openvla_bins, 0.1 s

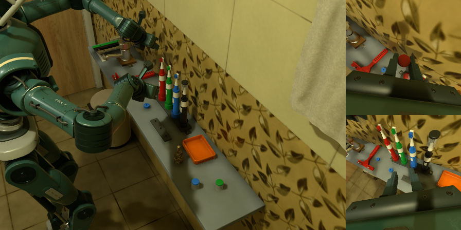R -78 -92 1256, 32 0 95, 90 30 -31, 29. L -82 -294 1436, 39 11 91, 83 38 -40, 26. Camera 1003, 0 -74 -67

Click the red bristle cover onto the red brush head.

128 128 128 128 128 128 66 137 131 120 128 133 132 3
